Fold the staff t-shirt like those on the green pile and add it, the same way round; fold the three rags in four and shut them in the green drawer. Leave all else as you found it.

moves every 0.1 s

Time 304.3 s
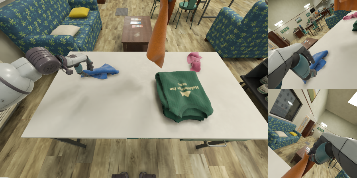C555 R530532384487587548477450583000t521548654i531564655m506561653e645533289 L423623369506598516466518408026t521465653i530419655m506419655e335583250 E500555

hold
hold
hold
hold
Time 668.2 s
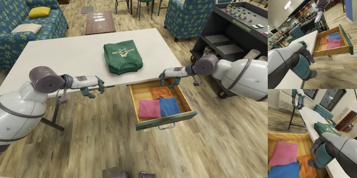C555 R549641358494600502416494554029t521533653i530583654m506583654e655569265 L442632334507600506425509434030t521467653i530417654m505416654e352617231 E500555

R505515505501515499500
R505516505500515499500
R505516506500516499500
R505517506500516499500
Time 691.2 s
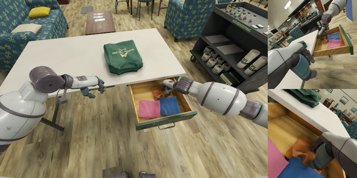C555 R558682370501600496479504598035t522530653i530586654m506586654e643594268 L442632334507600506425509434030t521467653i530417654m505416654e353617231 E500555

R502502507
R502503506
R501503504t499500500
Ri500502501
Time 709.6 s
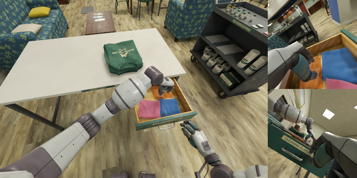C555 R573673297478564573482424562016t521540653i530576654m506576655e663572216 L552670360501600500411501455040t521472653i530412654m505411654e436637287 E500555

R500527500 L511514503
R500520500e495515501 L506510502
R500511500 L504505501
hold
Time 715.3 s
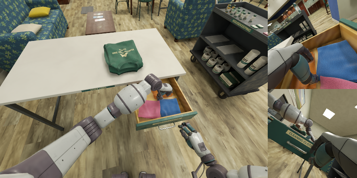C555 R573680297479565573482424562016t521540653i530576654m506576655e661579216 L553683360502600501411502455066t521486653i529399654m506399654e437640284 E500555

L496504501t500502500i500493500m500494500
L496504502t500501500i500494500m500494500
L496504502t500502500i500494500m500494500
L496504502t500504500i500493500m500493500
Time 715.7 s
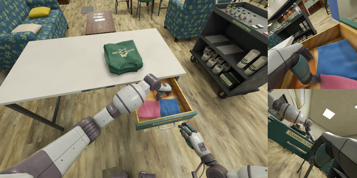C555 R573680297479565573482424562016t521540653i530576654m506576655e661579216 L551683360502600501411502455074t521487653i530393654m506393654e436640284 E500555

L496504501t500505500m500494501
L497504501t500506500
Lt499507500m500498501
Lt499508500i500498500m500499500
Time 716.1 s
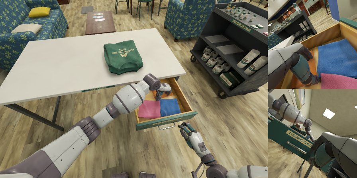C555 R573680297479565573482424562016t521540653i530576654m506576655e661579216 L551683361502600501411502455079t522489653i530390655m506389655e436640284 E500555

Li500499500m500500501
L498504501t499507499m500501500
Lt500499500i500501500
Lt500494500i500504500m500501500
Lt500490500i500507500m500503500
Lt500492500i500506500
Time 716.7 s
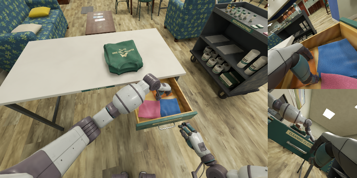C555 R573680297479565573482424562016t521540653i530576654m506576655e661579216 L550683361502600501411502455071t521484653i530393654m506391654e436640284 E500555

Lt500496500m500503500
Lt500498500i500504500m500504500
Lt500499500i500503500
L500498500500500500500t500501500
L499494500
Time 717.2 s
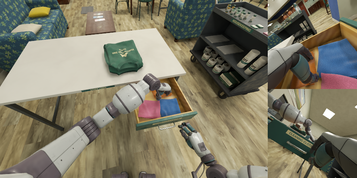C555 R573680297479565573482424562016t521540653i530576654m506576655e661579215 L550683361502600501411502455066t521482653i530396654m506395654e435640283 E500555

L499488500
L499480500m500501500
L498475498
L495475496t500506500i500498500m500499500
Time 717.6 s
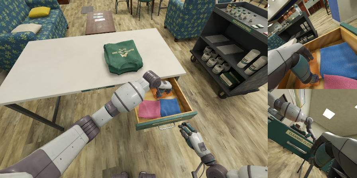C555 R573680297479565573482424562016t521540653i530576654m506576655e661579215 L550675360502600501411502455066t521483653i530397654m506396654e434639285 E500555

L494477495t500508500i500496500m500497500
L495485497i500496500
L498495499499500501500
Lt500502500
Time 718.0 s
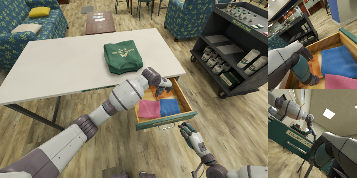C555 R573680297479565573482424562016t521540653i530576654m506576655e661579215 L548669359501600501411502455077t521490653i530393654m506393654e433638286 E500555

hold
hold
L493491497
L486481494501499499500
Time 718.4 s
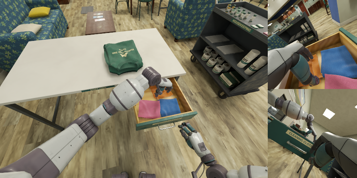C555 R573680297479565573482424562016t521540653i530576654m506576655e661579215 L547668358501600501411501455078t521491653i530393654m506393654e432638286 E500555

L477472492501498498500
L471468489501497498500
L465469487501497498500
L462473485500497498500
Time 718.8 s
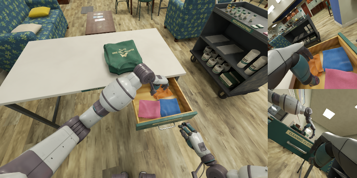C555 R573680297478565573482424562016t521540653i530576654m506576655e661579215 L535655354504600503413505451078t521491653i530393654m506393654e421638283 E500555

L459476486500497499500
L458478486500497499500
L457481485500496499500
L456482485500496499500
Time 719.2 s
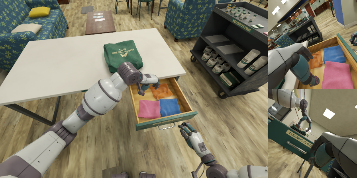C555 R573680297478565573482424562016t521540653i530576654m506576655e661579215 L518645348506600505416508447078t521491653i530393654m506393654e405638276 E500555

L456485484499496500500
L455486484499496500500
L455488484500496500500
L454490484500496499500
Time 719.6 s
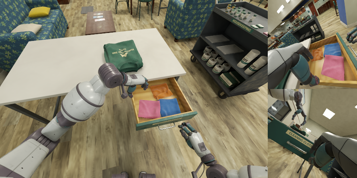C555 R573680297478565573482424562016t521540653i530576654m506576655e661579215 L499638341507600506419509442078t521491653i530393654m506393654e389635267 E500555

L454492483500496499500
L454492482500496500500
L455493482500495500500
L455493482500495499500
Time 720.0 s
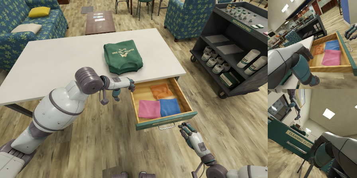C555 R573680297478565573482424562016t521540653i530576654m506576655e661579215 L479635334508599507423511437078t521491653i530393654m506393654e371629253 E500555

L454494481500495499500e460479459
L454495481501495499500
L455496481501495500500
L456497482500496500500
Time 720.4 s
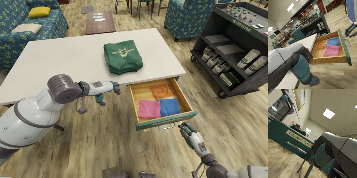C555 R573680297478565573482424562016t521540653i530576654m506576655e661579215 L460632326509599509428513432078t521491653i530393654m506393654e353618234 E500555

L460498483500496499500
L465499485500496499500e473466461
L473500488500497500500e482474470
L481500492
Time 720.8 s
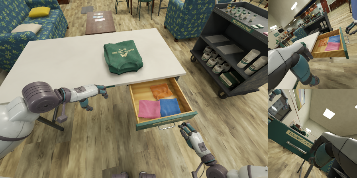C555 R573680297478565573481424562016t521540653i530576654m506576655e661579216 L445631319510599510432514428078t521491653i530393654m506393654e341603218 E500555

L491500497500499500500
hold
hold
L500500500
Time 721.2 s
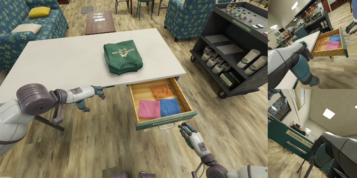C555 R573680297479565573482424562016t521540653i530576654m506576655e661579215 L442631318510599510433514428078t521491653i530393654m506393654e340601215 E500555

hold
R499500504
R498500508
R498500511
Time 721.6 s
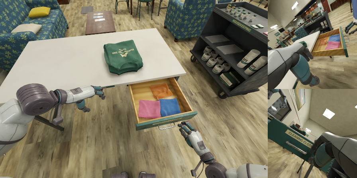C555 R573680299479565573482424562016t521540653i530576654m506576655e661580216 L442631318510599510432514428078t521491653i530393654m506393654e340601215 E500555

R498500512
R497500512
R497500512
R497500512
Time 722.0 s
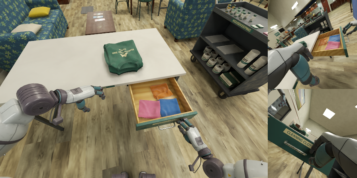C555 R571680304479565573482424562015t521540653i530576654m506574654e660582217 L442631318510599510432514428078t521491653i530393654m506393654e340601215 E500555

R498500513
R497501516
R497501519m499505502
R496501521m499506502
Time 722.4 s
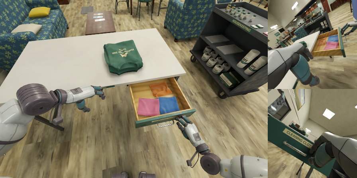C555 R570680310479564574482423562014t521540653i530576654m506572653e660584218 L442631318510599510432514428078t521491653i530393654m506393654e340601216 E500555

R496501523m499507502
R495501526
R495501527m499508503
R495501527m499508503
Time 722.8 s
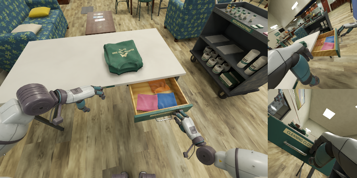C555 R568680319479564574482423562014t521540653i530576654m506574653e658588220 L442631318510599510432514428078t521491653i530393654m506393654e340601216 E500555

R495500527m499508503
R496500528m499508503
R496500528m499508503
R496500528m499509503e495509511
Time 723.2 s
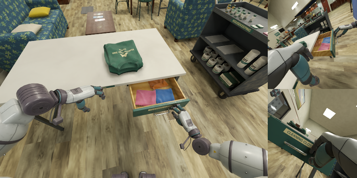C555 R566680328478564573482424562015t521540653i530576654m506575654e656592223 L442631318510599510432514428078t521491653i530393654m506393654e340601216 E500555

R496500528e495509512
R496500528e494509511
R495500527m500508502e494510510
R496500527
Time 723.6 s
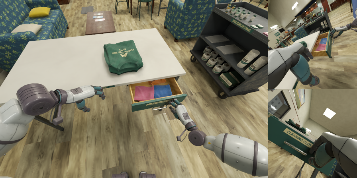C555 R564680340478564573482424562016t521540653i530576654m506576655e653596227 L442631318510599510432514428078t521491653i530393654m506393654e340601216 E500555

R495500527
R495499528
R495499528
R495499527
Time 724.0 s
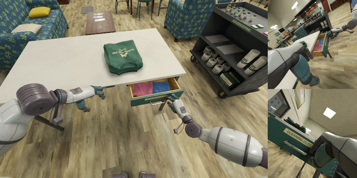C555 R562680350478565573482424562016t521540653i530576654m506576654e651601231 L442631318510599510432514428078t521491653i530393654m506393654e340601216 E500555

R495499527
R495500527
R495500528
R495500528e492508515
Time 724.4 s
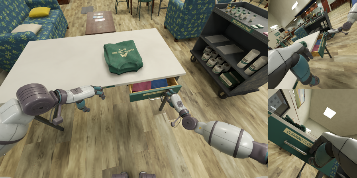C555 R560680359478564573482424562016t521540653i530576654m506576654e647606235 L442631318510599510432514428078t521491653i530393654m506393654e340601216 E500555

R495499527m499507502e492507516
R495500527
R495500527
R496500525
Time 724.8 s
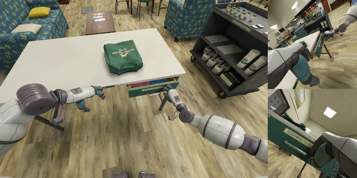C555 R557680371478564573482424562016t521540653i530576654m506577654e643609241 L442631318510599510432514428078t521491653i530393654m506393654e340601216 E500555

R497499522
R498500519
R498500516
R499500513m499506502
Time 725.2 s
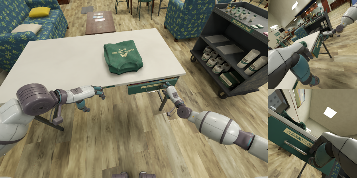C555 R556680377478564573482424562016t521540653i530576654m506577654e640612244 L442631318510599510432514428078t521491653i530393654m506393654e340601216 E500555

R499500510
hold
hold
hold
R501500504
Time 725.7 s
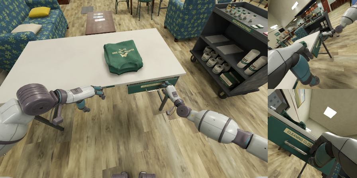C555 R556680378478564573482424562016t521540653i530576654m506577655e640613245 L442631318510599510432514428078t521491653i530393654m506393654e340601216 E500555

R501500506m499505502
R500500508
R500500508
R500500508
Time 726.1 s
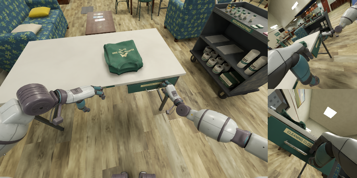C555 R555680380478564573482423562016t521540653i530576654m505576655e639613246 L442631318510599510432514428078t521491653i530393654m506393654e340601216 E500555

R501500508m500505502
R501500508
R500500508
R500500508
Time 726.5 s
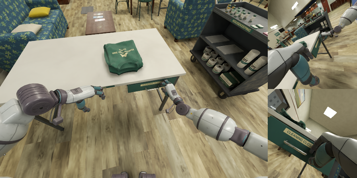C555 R555680382478564573482423562015t521540653i530576654m506576655e638614247 L442631318510599510432514428078t521491653i530393654m506393654e340601216 E500555

R500500508
R500500507e499499507
R500500506m499506502
R500500505
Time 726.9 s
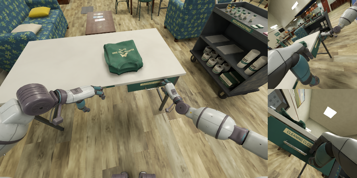C555 R555680383478564573482423562015t521540653i530576654m506575655e638614249 L442631318510599510432514428078t521491653i530393654m506393654e340601216 E500555

R500501505
R500501505
R500500505m499507502
R501500505
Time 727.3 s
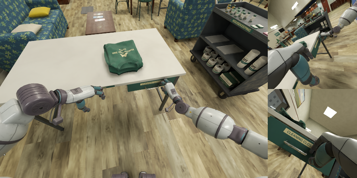C555 R554680384478564573482424562015t521540653i530576654m506576655e637614249 L442631318510599510432514428078t521491653i530393654m506393654e340601216 E500555

R501500505
R501500505
R501500505
R501500505m500507501
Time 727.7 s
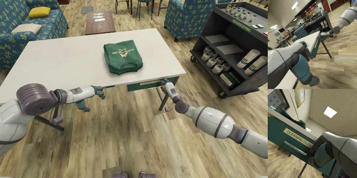C555 R554680385478564573482424562015t521540653i530576654m506576655e637614250 L442631318510599510432514428078t521491653i530393654m506393654e340601216 E500555

R500500505
R500500505
R500500505
R500500505
R500500506m499508503
Rm499509503
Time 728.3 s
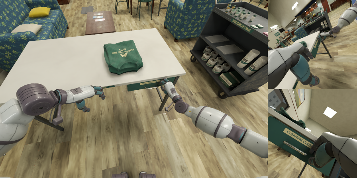C555 R554679386478564574482423562014t521540653i530576654m506574653e637614250 L442631318510599510432514428078t521491653i530393654m506393654e340601216 E500555

R500501507
R500501507499500499500m499510504
R500501501500500500500m499511504
R501501501499500500500
Rm499510503
